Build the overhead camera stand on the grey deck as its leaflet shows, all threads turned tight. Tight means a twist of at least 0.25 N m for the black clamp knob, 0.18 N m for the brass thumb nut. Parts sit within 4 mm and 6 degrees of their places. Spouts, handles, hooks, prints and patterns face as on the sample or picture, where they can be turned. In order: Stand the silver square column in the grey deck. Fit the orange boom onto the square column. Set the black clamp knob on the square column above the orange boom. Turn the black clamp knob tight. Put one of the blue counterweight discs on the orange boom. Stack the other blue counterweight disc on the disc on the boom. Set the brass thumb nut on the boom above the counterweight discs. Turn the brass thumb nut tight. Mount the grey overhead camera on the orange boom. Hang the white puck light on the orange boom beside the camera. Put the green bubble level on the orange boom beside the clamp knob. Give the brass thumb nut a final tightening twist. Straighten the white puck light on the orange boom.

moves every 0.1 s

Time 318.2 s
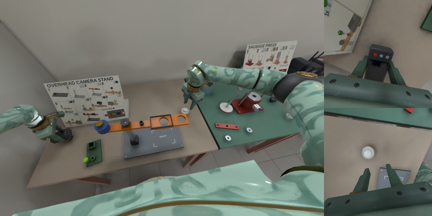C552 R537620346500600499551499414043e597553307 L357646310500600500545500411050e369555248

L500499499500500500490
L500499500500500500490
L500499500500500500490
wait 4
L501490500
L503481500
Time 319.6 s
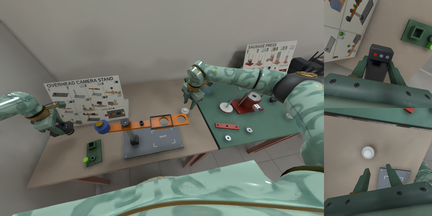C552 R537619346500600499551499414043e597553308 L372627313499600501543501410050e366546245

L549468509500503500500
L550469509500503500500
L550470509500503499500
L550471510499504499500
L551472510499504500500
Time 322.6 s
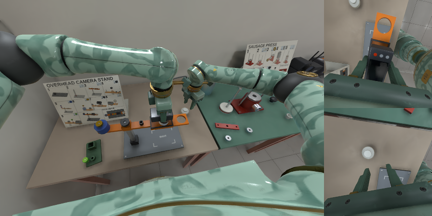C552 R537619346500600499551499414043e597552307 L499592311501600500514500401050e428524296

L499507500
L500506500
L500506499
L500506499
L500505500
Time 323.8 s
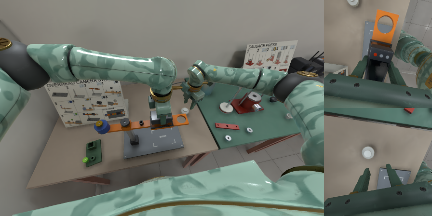C552 R537619346500600499551499414043e597552307 L498598311501600500514500401050e428528296

L499511499500499500500
L500510500
L500507500
L500504501
L499501502500498500500
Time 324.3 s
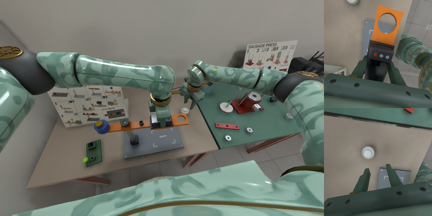C552 R537619346500600499551499414043e597552307 L498603311501600500515500401050e429532296

L499500503500497500500
L499499503500497500500
L500499502500498500500
L500499501
hold
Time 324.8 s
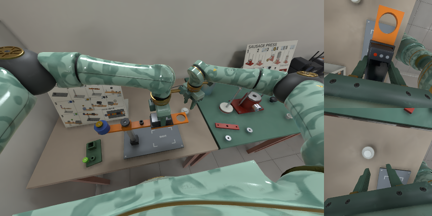C552 R537619346500600499551499414043e597552307 L498603312501600500519500402050e429532296

hold
L500500500
L500501500
hold
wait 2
R500505502500500500531 L499500499500499499516
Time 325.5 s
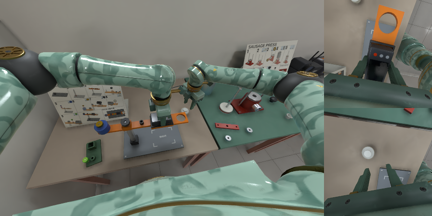C552 R537619346500600499551499414043e597552307 L498603313501600500519500402050e429532297

R500511506500501500500 L499499499
R500520511500502500500
R500526515501502500500 L500497500
R501528516501502500500 L500491499
R501527515501502500500 L500483499
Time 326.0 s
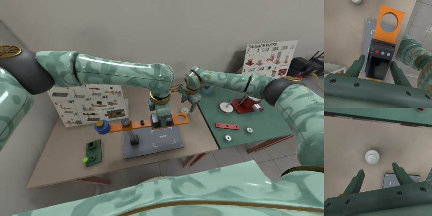C552 R537630352500600499548499412074e592558308 L498601312501600500520500402066e428531296

R501521511501502500500 L497477499
R501513507 L492476497
R500505503 L478479494
R500501501 L464482491
L456487489500500501500
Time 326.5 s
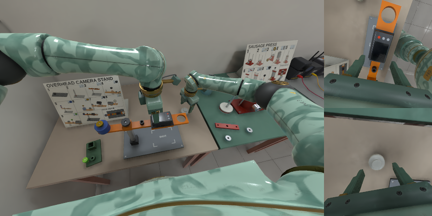C552 R537637356500600500547500412074e588561309 L489590310502600501520500402066e419523293

L457491488
L467494489
L478497491
L489499495
hold
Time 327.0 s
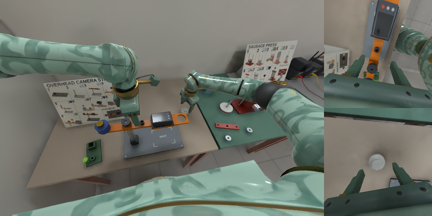C552 R537637356500600500547500412074e589561309 L474587306501600501520500402066e405520287

hold
hold
hold
R500506501
R500514502
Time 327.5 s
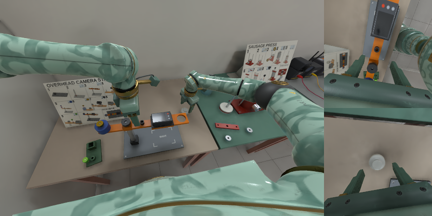C552 R537638356500600500547500412074e588562309 L474587306501600500520500402066e405520287

R500521502
R500523501
R500519500
R500513500
R501506500
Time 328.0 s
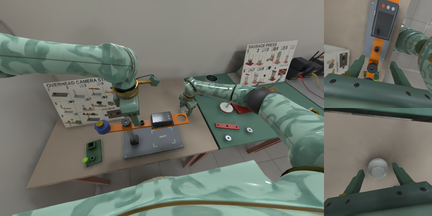C552 R537648357500600500547500412074e584567308 L474587306501600500520500402066e405520287

hold
R500500499
hold
R500500500500500500460
R500500500500500500460
R500499499500500500460
R499499499
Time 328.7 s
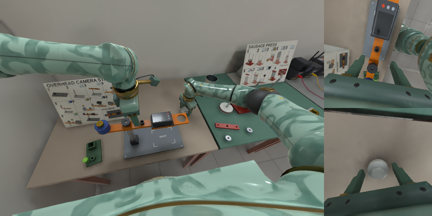C552 R537649357500600500547500412056e584568308 L474588306501600500520500402066e405520287

R500499500500500500460
R500500500500500500490
R500500500500500500490
R500500499500500500490
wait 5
R500500500
hold
hold
R500493500
R500483500500499500500
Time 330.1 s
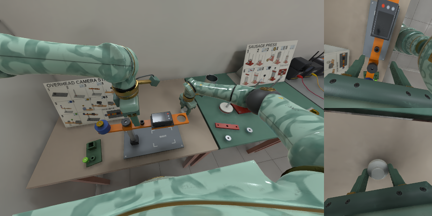C552 R537648357500600500547500412050e585567308 L474588306501600500520500402066e405520287

R499469499500496501500
R498458496500492501500
R496452493499489500500
R494451490499488500500
R491450486499486501500
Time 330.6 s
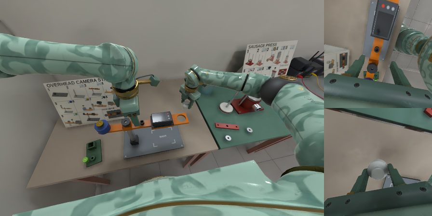C552 R536626355499600500559501419050e591556310 L474587306501600500520500402066e405520287

R490451482499484501500
R489453479499484500500
R487454476499484501500
R487457471499484501500
R488462467500485501500
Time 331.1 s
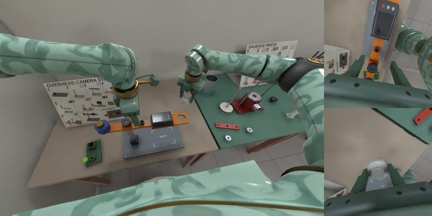C552 R530602343498600500580502440050e595543310 L474588306501600500520500402066e405520287

R488473460500487500500
R487485455499488500500
R487497455499491500500
R488504459499495501500
R490507469
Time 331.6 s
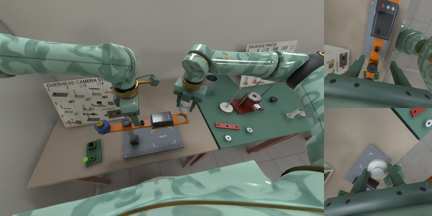C552 R523595322498600500590502456050e596541310 L474588306501600500520500402066e405520287

R493506479499499500500
R496503490
R499501497
R500500499
hold
R500500499
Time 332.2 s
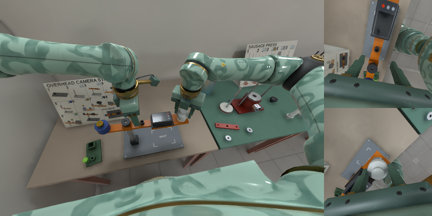C552 R521597316497600499590502456050e595542310 L474587306501600500520500402066e405520287

R500502500501500500500
R500505500
R500507499
R500507499
R500505500
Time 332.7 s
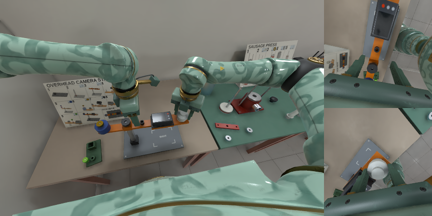C552 R521600316498600500590502456050e595544310 L474587306501600500520500402066e405520287

R500505500
hold
hold
hold
hold
R500502500
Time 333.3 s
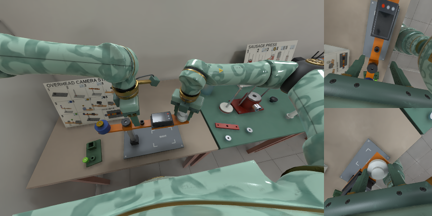C552 R521602316497600500590502456050e595545310 L474587306501600500520500402066e405520287

R499505500
R499507500
R499506501
R500503502501499500500
R500500503501498500500
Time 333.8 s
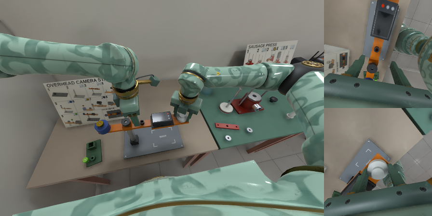C552 R521605317498600500590502457050e595546310 L474587306501600500520500402066e405520287

hold
hold
hold
R499500500500500500518 L492499498500500500481
R500499500 L483498496
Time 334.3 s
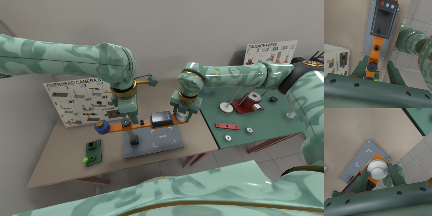C552 R521605317498600500591502458067e594546310 L472587305501600500520500402047e403520287

L470497492e471504484
R499498499 L459496490
R499493499 L453496489
R500486499 L450497488
R501477500500500499500 L449498487
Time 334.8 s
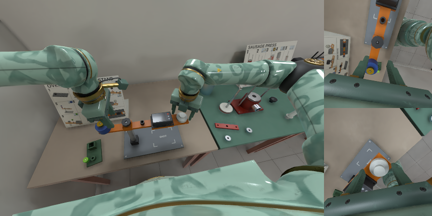C552 R521601317498600500591502458068e595545310 L449586300501600500520500402047e385523273

R501472500 L448501487499499501500
R501475500500500498500 L450508486499497501500
R501482499 L453516486500496501500
R501491500 L457525486500496501500
R500497500 L462532485500496501500
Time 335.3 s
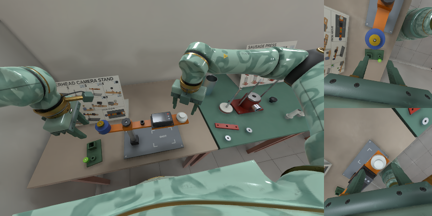C552 R521591318500600500591500458068e594538311 L424595293501600500525500403047e368530250

L468538485500496501500
L473541485500497501500
L476543486500497501500
L478545486
L480546487
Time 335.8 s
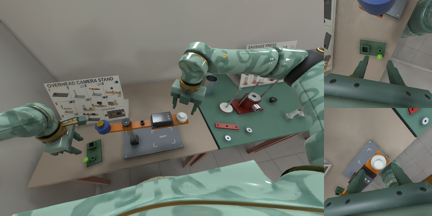C552 R521591318500600500591500458068e594538311 L410618285500600500530500405047e363540236

L482546487500500500500
L484544488
L486539490
L490529492
L494519495
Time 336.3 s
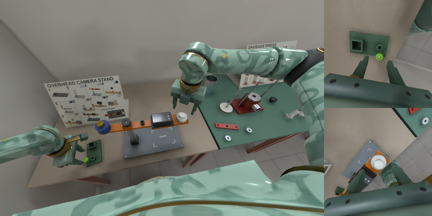C552 R521591318500600500591500458068e594538311 L403638279500600499530499405047e363547232

L498509497
hold
hold
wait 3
L500500501
hold
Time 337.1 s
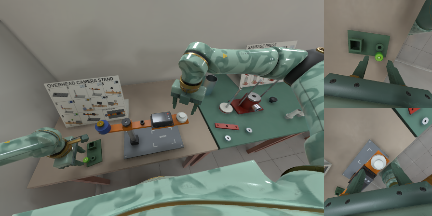C552 R521591318500600500591500458068e594538311 L403640279500600500530500405047e363548232

hold
hold
L501509498
L501518497
L501520498
L501516499
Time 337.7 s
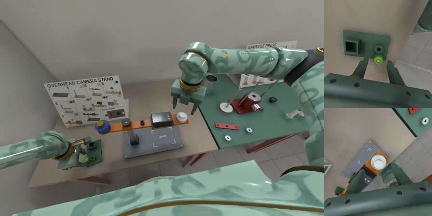C552 R521591318500600500591500458068e594538311 L403646279500600500530500405047e364550234

L501509499
L500503499501500500500
hold
hold
L500499500500500500460
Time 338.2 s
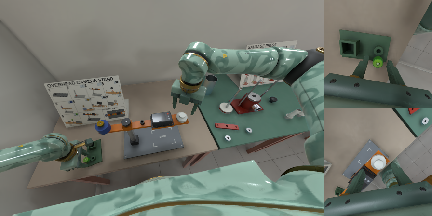C552 R521591318500600500591500458068e594538311 L403648278500600500530500405047e364551234

L500499500500500500460
L500499500500500500461
hold
hold
hold
L501492500
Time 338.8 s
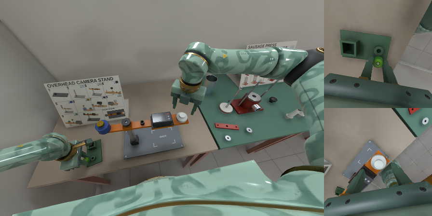C552 R521591318500600500591500458068e594538311 L403648278500600500530500405024e364551234

L501482500
L501470500500501500500
L502462501500503500500
L505455505500506500500
L510451508499508500500e498483501
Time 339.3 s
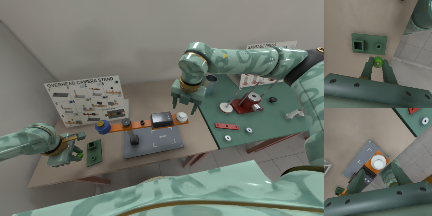C552 R521591318500600500591500458068e594538311 L405629280500600501524501403024e362545229

L515450512499510501500
L518451514499511501500
L520453516499512500500
L521455518500512500500
L524456519500513500500
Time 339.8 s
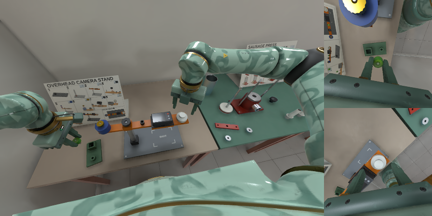C552 R521591318500600500591500458068e594538311 L415604288499600500503500400024e363537237

L526457520499513501500
L528459520499513501500
L531462520500513500500
L535467519500513500500
L539472519500513500500e524477538
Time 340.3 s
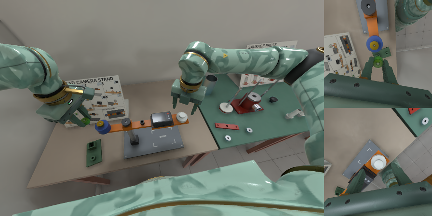C552 R521591318500600500591500458068e594538311 L431584299498600499479499402024e371527256

L544480518500513500500
L548488516500513500500
L550499513500512500500
L551508511500511499500
L550515509500510499500
